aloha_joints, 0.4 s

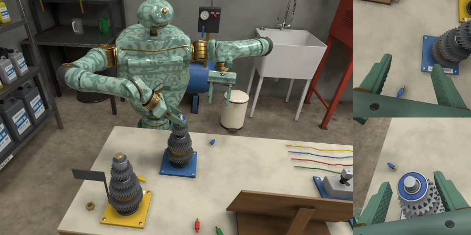R joints 109 26 -92 86 -69 59 -57, 556 42 1025, -1 76 -65, 100 1 0, 62. L joints 126 67 -96 133 101 -79 -110, 498 214 1044, 59 -25 -77, -39 -92 0, 58. Torso joints 238. Base. Camera 1275 -118 1534, -81 16 -57, 19 98 1
[2.196, 1.165, -1.681, 2.323, 1.761, -1.378, -1.912, 0.53, 1.909, 0.452, -1.608, 1.499, -1.205, 1.025, -1.001, 0.56, 0.238, 0.000, 0.000, 0.000]

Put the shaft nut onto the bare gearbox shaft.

[2.197, 1.165, -1.681, 2.323, 1.762, -1.378, -1.912, 0.53, 1.918, 0.678, -1.631, 1.703, -1.252, 0.895, -0.826, 0.56, 0.238, 0.000, 0.000, 0.000]
